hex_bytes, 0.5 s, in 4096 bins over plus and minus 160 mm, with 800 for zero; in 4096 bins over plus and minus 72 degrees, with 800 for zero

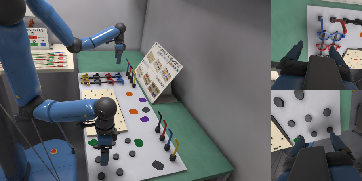R -49 620 482, 0 100 0, 20 0 -98, 88. L -60 564 1253, 0 100 0, 20 0 -98, 94. Base. Camera 1503, 7 54 84, 99 -13 0

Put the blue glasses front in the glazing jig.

C105D38B78027FEB9C67777397C98281C80FBA2572800800800
